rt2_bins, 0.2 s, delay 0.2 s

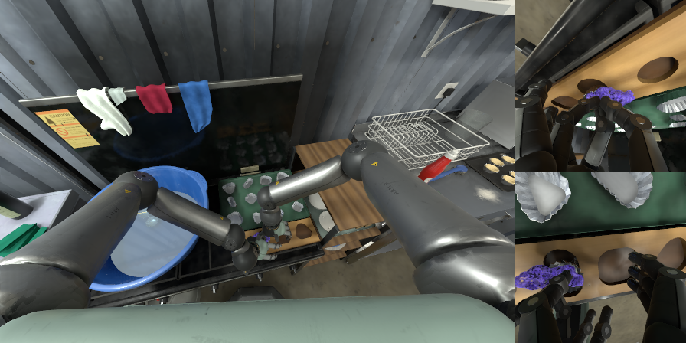R 402 -92 738, 3 -15 -99, 18 -97 16, 85, tips 0 -52 145, 23 50 147, 0 50 147, -23 50 147. L 370 -26 750, 44 -24 -86, 49 87 1, 0, tips 0 8 145, 23 -77 145, 0 -6 148, -23 -77 145. Base. Head -2 50. Camera 131 -1 1519, 64 -2 -77, -3 -100 0

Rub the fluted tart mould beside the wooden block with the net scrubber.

0 125 147 128 128 128 128 78 128 128 128 128 128 128 128 128 128 128 128 128 125 144 128 128 128 128 255 128 128 128 128 128 128 128 128 128 128 128 128 128 128 128 128 128
